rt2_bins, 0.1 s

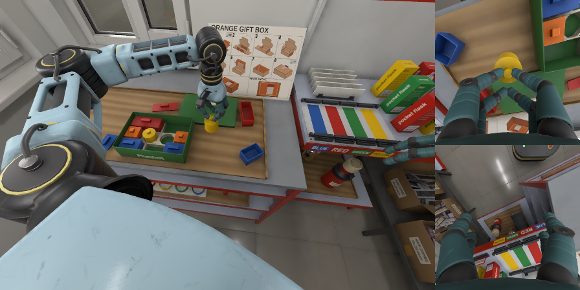R 515 -276 208, 0 0 -100, 0 100 0, 112, tips 19 -66 131, 19 66 131, -19 66 131, -19 -66 131. L 452 273 144, 1 0 -100, -17 98 0, 9, tips 18 13 130, 19 -12 131, -19 -6 128, -19 6 128. Base. Head 33 56. Camera 114 39 553, 47 30 -83, 54 -84 0

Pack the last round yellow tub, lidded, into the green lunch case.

0 128 128 128 128 128 128 0 128 128 128 128 128 128 128 128 128 128 128 128 115 146 130 128 128 131 255 128 128 128 128 128 128 128 128 128 128 128 128 128 128 128 128 128
